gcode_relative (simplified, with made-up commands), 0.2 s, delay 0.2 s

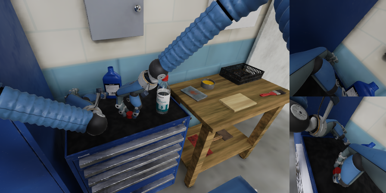R 680 -196 1034, 0 1 -100, 79 61 0, 28, tips 27 46 198, 41 98 199, 11 101 200, -19 67 92. L 840 -26 1103, 84 -45 -30, -47 -88 0, 143, tips 27 10 198, 41 -159 200, 11 -159 200, -19 -65 107. Camera 104 -38 1564, 75 -32 -58, -39 -92 0

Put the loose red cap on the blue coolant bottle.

T1 G91 G1 X-0.8 Y0.7 Z35.3 A0.2 B-0.3 C3.2 S13.2
T2 G91 G1 X0.2 Y0.2 Z-0.1 A0.0 B0.0 C0.0 S142.9
